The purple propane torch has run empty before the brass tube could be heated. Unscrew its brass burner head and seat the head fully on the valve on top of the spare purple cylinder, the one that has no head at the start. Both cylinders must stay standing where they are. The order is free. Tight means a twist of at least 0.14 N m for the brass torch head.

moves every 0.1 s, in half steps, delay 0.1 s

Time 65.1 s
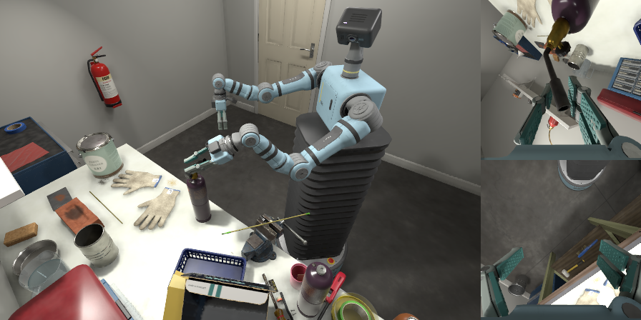C540 R468671533500600500508500400120e525633537 L449636409410543493527543414024e545652418

L503472497442520515494
L504474499440520515500
L506476500438520514494
L508480501436518513500
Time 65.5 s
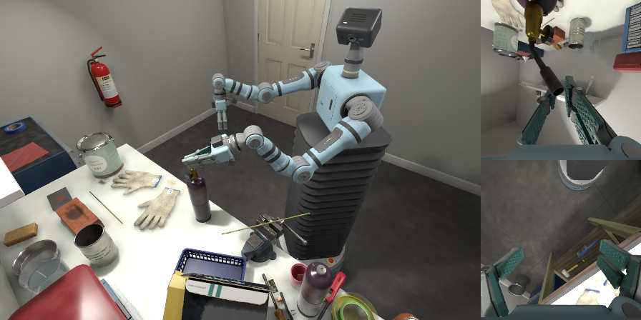C540 R468671533500600500508500400120e525633537 L450630409405529492510503401013e547655418

L510484501434516513492
L512486502434516513500
L514486503434514513500
L516488503434512513500
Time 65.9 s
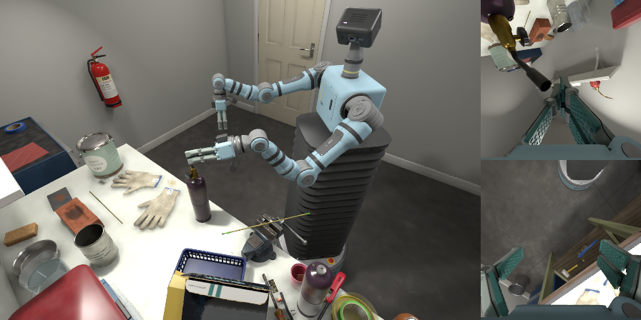C540 R468671533500600500508500400120e525633537 L452627409402516492500458409000e551660416

L518490504434512513500
L520490505430510513500
L521490505425510514500
L523490506423508515500
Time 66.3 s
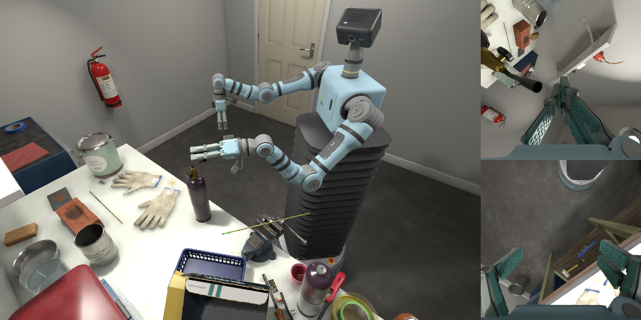C540 R468671533500600500508500400120e525633537 L456625410400504495500420440000e556664414

L525492507422506517500
L523494508431502514500
L519494507445502510500
L509496503470502506500
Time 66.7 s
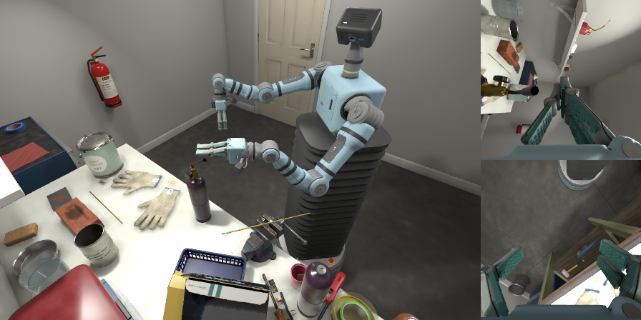C540 R468671533500600500508500400120e525633537 L461623411400492499508401488000e562668412

hold
L500500500499500502500
hold
hold
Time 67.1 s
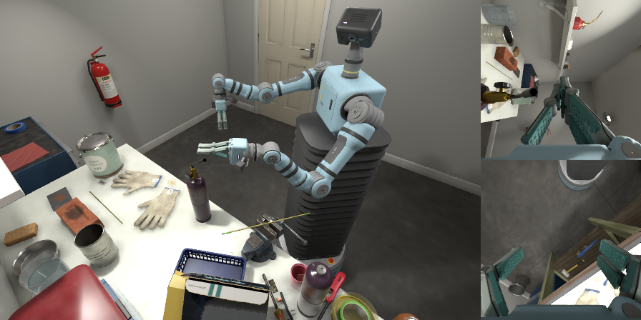C540 R468671533500600500508500400120e525633537 L462623411401490501510401497000e564669411

L502516501500504500500
L504532501500508500500
L504532499
L503524499
